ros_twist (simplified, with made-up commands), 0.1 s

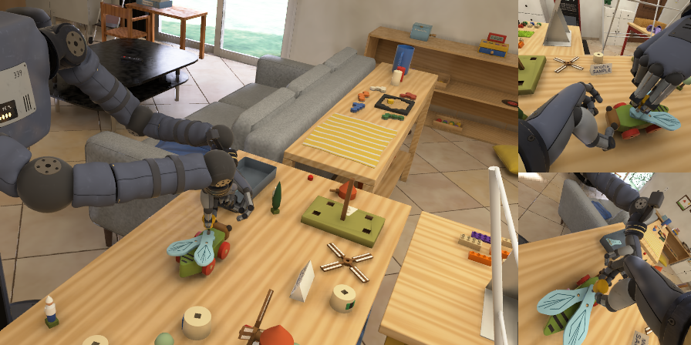R 557 106 115, -1 0 -100, -30 95 1, 23, tips 16 27 124, 24 66 125, 6 65 125, -10 43 56, -22 42 51. L 569 186 75, -7 -69 -72, -100 7 3, 36, tips 14 -12 112, 15 -82 113, 6 -43 74, -10 -40 66, -21 -39 60. Camera 912 -781 781, -24 84 -49, 94 33 11

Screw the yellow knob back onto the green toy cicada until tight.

right_twist: {linear: {x: 0.000, y: 0.000, z: 0.000}, angular: {x: 0.00, y: 0.00, z: 0.00}}
right_gripper: {position: 0.008}
right_thumb: {thumb_x: 0.000, thumb_y: 0.000, thumb_z: 0.000}
right_index: {index_x: 0.000, index_y: 0.000, index_z: 0.000}
right_middle: {middle_x: 0.000, middle_y: 0.000, middle_z: 0.000}
right_ring: {ring_x: 0.000, ring_y: 0.000, ring_z: 0.000}
right_little: {little_x: 0.000, little_y: 0.000, little_z: 0.000}
left_twist: {linear: {x: -0.001, y: 0.002, z: -0.073}, angular: {x: -0.41, y: -0.02, z: -0.18}}
left_gripper: {position: 0.036}
left_thumb: {thumb_x: 0.000, thumb_y: 0.000, thumb_z: 0.000}
left_index: {index_x: 0.000, index_y: 0.000, index_z: 0.000}
left_middle: {middle_x: 0.000, middle_y: 0.000, middle_z: 0.000}
left_ring: {ring_x: 0.000, ring_y: 0.000, ring_z: 0.000}
left_little: {little_x: 0.000, little_y: 0.000, little_z: 0.000}
